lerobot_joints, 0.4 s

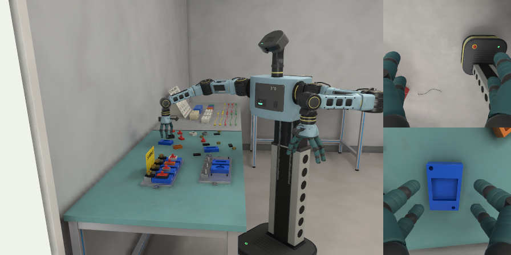R joints 76 84 -96 63 99 -72 -59, 385 -639 69, 0 2 -100, 80 60 1, 66, tips 19 -41 131, 19 41 131, -19 41 131, -19 -41 131. L joints 103 92 -98 119 -88 94 -63, 373 398 199, 0 0 -100, 0 -100 0, 112, tips 19 66 131, 19 -66 131, -19 -66 131, -19 66 131. Torso joints 769. Base. Camera 1418 1036 621, -58 -78 -25, -80 60 -3
{"right_j1.pos": 76.3, "right_j2.pos": 84.0, "right_j3.pos": -95.9, "right_j4.pos": 62.9, "right_j5.pos": 98.8, "right_j6.pos": -72.0, "right_j7.pos": -59.5, "right_grip.pos": 59, "right_thumb_x.pos": 18.7, "right_thumb_y.pos": -41.1, "right_thumb_z.pos": 130.6, "right_index_x.pos": 18.6, "right_index_y.pos": 40.9, "right_index_z.pos": 130.9, "right_middle_x.pos": -18.6, "right_middle_y.pos": 40.8, "right_middle_z.pos": 131.0, "right_ring_x.pos": -18.6, "right_ring_y.pos": -40.8, "right_ring_z.pos": 130.6, "left_j1.pos": 103.0, "left_j2.pos": 92.2, "left_j3.pos": -98.5, "left_j4.pos": 119.0, "left_j5.pos": -88.2, "left_j6.pos": 94.2, "left_j7.pos": -63.0, "left_grip.pos": 100, "left_thumb_x.pos": 18.6, "left_thumb_y.pos": 66.1, "left_thumb_z.pos": 131.0, "left_index_x.pos": 18.6, "left_index_y.pos": -66.1, "left_index_z.pos": 131.0, "left_middle_x.pos": -18.6, "left_middle_y.pos": -66.1, "left_middle_z.pos": 131.0, "left_ring_x.pos": -18.6, "left_ring_y.pos": 66.1, "left_ring_z.pos": 131.0, "t1.pos": 768.7, "forward.pos": 0.0, "left.pos": 0.0, "turn_left.pos": 0.0}

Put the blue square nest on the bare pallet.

{"right_j1.pos": 75.9, "right_j2.pos": 83.4, "right_j3.pos": -96.0, "right_j4.pos": 61.1, "right_j5.pos": 99.0, "right_j6.pos": -71.4, "right_j7.pos": -58.6, "right_grip.pos": 59, "right_thumb_x.pos": 18.7, "right_thumb_y.pos": -41.3, "right_thumb_z.pos": 130.6, "right_index_x.pos": 18.6, "right_index_y.pos": 41.4, "right_index_z.pos": 130.9, "right_middle_x.pos": -18.6, "right_middle_y.pos": 41.4, "right_middle_z.pos": 131.0, "right_ring_x.pos": -18.6, "right_ring_y.pos": -41.1, "right_ring_z.pos": 130.6, "left_j1.pos": 103.0, "left_j2.pos": 92.2, "left_j3.pos": -98.5, "left_j4.pos": 119.0, "left_j5.pos": -88.2, "left_j6.pos": 94.3, "left_j7.pos": -63.0, "left_grip.pos": 100, "left_thumb_x.pos": 18.6, "left_thumb_y.pos": 66.1, "left_thumb_z.pos": 131.0, "left_index_x.pos": 18.6, "left_index_y.pos": -66.1, "left_index_z.pos": 131.0, "left_middle_x.pos": -18.6, "left_middle_y.pos": -66.1, "left_middle_z.pos": 131.0, "left_ring_x.pos": -18.6, "left_ring_y.pos": 66.1, "left_ring_z.pos": 131.0, "t1.pos": 768.7, "forward.pos": -0.2, "left.pos": 0.0, "turn_left.pos": 0.0}
